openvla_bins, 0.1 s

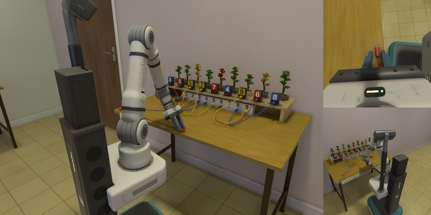R 108 114 1223, 47 88 -7, -65 29 -70, 26. Base. Camera 568, -4 -93 -36

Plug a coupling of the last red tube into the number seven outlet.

128 128 128 128 128 128 0 128 128 128
